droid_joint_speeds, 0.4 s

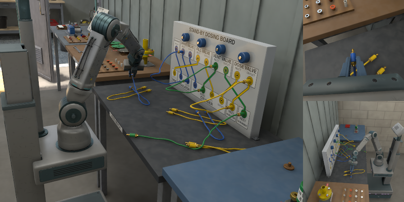R joints 11 20 47 110 23 29 -59, 488 342 99, 18 60 -78, 96 -30 -1, 14. Torso joints 331. Base. Camera -189 -1175 604, 44 82 -37, 89 -46 4

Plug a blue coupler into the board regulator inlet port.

[-0.35, -0.15, -0.47, 0.00, -0.20, -0.24, 0.79, 1.00, 0.000, 0.000, 0.000, 0.000]
